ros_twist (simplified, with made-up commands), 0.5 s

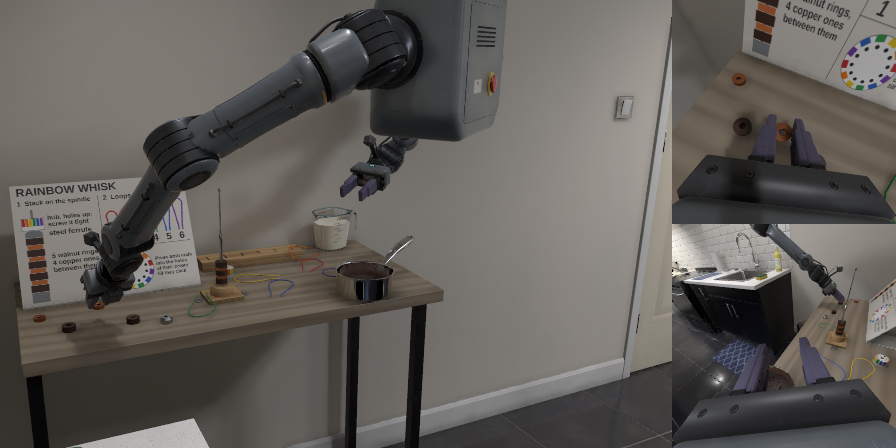R 288 -250 246, 7 96 -29, 100 -5 7, 43. L 663 262 60, 67 -30 -68, -41 -91 0, 23. Base. Camera -413 1264 617, 43 -86 -26, -89 -45 2

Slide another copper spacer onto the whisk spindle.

right_twist: {linear: {x: 0.000, y: 0.000, z: 0.000}, angular: {x: 0.00, y: 0.00, z: 0.00}}
right_gripper: {position: 0.043}
left_twist: {linear: {x: -0.095, y: -0.157, z: 0.177}, angular: {x: 0.00, y: 0.00, z: -0.68}}
left_gripper: {position: 0.000}
cmd_vel: {linear: {x: 0.000, y: 0.000}, angular: {z: 0.000}}
